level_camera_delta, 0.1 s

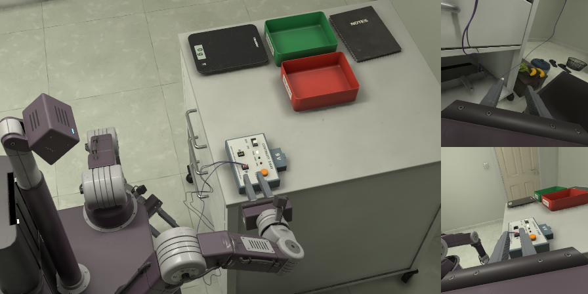R 73 1346 911, -22 25 94, 97 0 23, 23. L -166 1896 1059, 75 34 -56, -60 0 -80, 50. Camera 2083, 0 80 60, 100 1 0

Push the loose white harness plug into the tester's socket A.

R499501500500500500500 L500521500500500500500
